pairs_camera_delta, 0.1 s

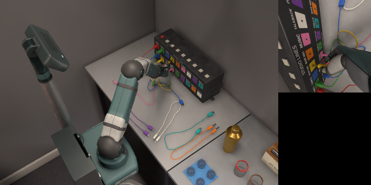R 176 -179 1863, 29 -70 65, 16 70 69, 2, tips 14 36 125, 15 62 126, 7 44 66. Base. Camera 1497, -6 -62 -78

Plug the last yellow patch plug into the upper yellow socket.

position x=-1 y=-5 z=+3 grip=-1 thumb thumb_x=+1 thumb_y=+8 thumb_z=-2 index index_x=+1 index_y=-9 index_z=-2 middle middle_x=+0 middle_y=+0 middle_z=+0 | base forward=+0 left=+0 turn_left=+0.0
